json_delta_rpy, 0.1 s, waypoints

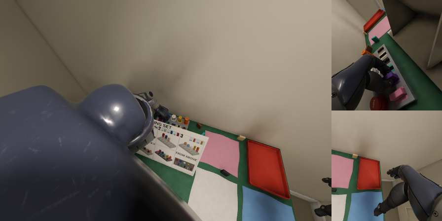R 461 -239 377, 0 0 -100, 100 0 0, 96, tips 15 -12 123, 21 106 124, 4 106 125, -13 107 122, -28 104 102. L 355 449 66, 2 -1 -100, -46 89 -2, 9, tips 15 -35 125, 24 -59 125, 7 -58 126, -10 -43 56, -22 -42 51. Base. Head 52 52. Camera 79 60 802, 38 48 -79, 79 -62 0

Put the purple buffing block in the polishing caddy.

{"right": {"position": {"x": -0.4, "y": 0.1, "z": 0.2}, "rotation": {"roll": 0.0, "pitch": -0.1, "yaw": 0.0}}, "left": {"position": {"x": -0.1, "y": 0.3, "z": -4.3}, "rotation": {"roll": 0.0, "pitch": 0.0, "yaw": 0.2}, "grip": 0.00, "thumb": {"thumb_x": 1.5, "thumb_y": -15.7, "thumb_z": -5.4}, "index": {"index_x": -1.8, "index_y": 7.0, "index_z": -2.5}, "middle": {"middle_x": -1.2, "middle_y": 8.0, "middle_z": -3.7}, "ring": {"ring_x": -0.1, "ring_y": -0.3, "ring_z": -0.2}, "little": {"little_x": 0.7, "little_y": 0.8, "little_z": 0.8}}, "base": {"forward": 0.6, "left": 0.5, "turn_left": 0.0}, "head": {"pan": -0.3, "tilt": -0.1}}
